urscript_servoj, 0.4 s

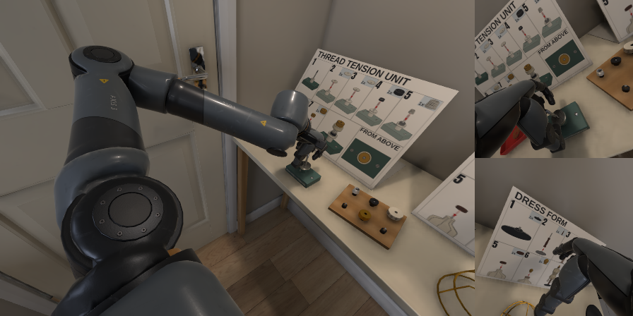R joints 95 67 -66 94 -108 95 -107, 592 -162 227, 0 0 -100, 88 -48 0, 96, tips 17 -13 122, 29 106 123, 6 107 125, -18 107 121. L joints 74 96 -84 131 57 -50 67, 548 259 56, -1 -2 -100, -100 4 1, 23, tips 17 -19 107, 26 -73 108, 6 -44 74, -13 -40 66. Torso joints 470. Camera 106 63 471, 49 55 -67, 75 -66 0
servoj([1.6574, 1.1694, -1.1513, 1.6437, -1.8933, 1.6634, -1.8620]) # right
rq_move(0) # right
set_thumb([0.017, -0.013, 0.122]) # right
set_index([0.029, 0.106, 0.123]) # right
set_middle([0.006, 0.107, 0.125]) # right
set_ring([-0.018, 0.107, 0.121]) # right
servoj([1.2908, 1.6736, -1.4738, 2.2939, 0.9961, -0.8719, 1.1627]) # left
rq_move(194) # left
set_thumb([0.017, -0.019, 0.107]) # left
set_index([0.026, -0.073, 0.108]) # left
set_middle([0.006, -0.044, 0.074]) # left
set_ring([-0.013, -0.040, 0.066]) # left
set_torso([0.470])

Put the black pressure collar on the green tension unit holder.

servoj([1.6567, 1.1692, -1.1515, 1.6422, -1.8934, 1.6624, -1.8631]) # right
servoj([1.3736, 1.6307, -1.4025, 2.2875, 1.1350, -0.9573, 1.0909]) # left
set_index([0.027, -0.073, 0.108]) # left
